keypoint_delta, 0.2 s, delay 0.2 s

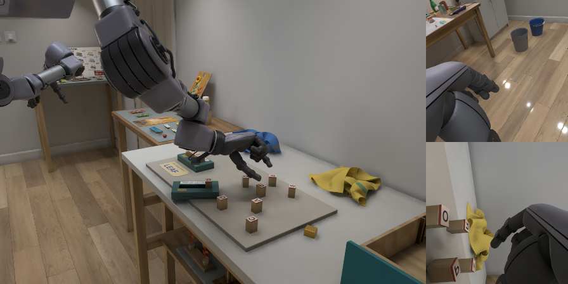R 138 365 847, 72 62 -31, 58 -30 76, 34, tips 15 12 124, 23 79 126, 5 44 74, -11 40 66, -27 38 59. L -642 283 1319, 5 95 30, 100 -5 -2, 96, tips 15 12 123, 26 -105 124, 5 -106 125, -16 -106 122, -40 -102 103. Base. Camera 458, 0 32 95, 100 0 0

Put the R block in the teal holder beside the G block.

R584515527445493448472486411t500501500i500500500m500500499r500500500l500500500 L500500500 B500500500
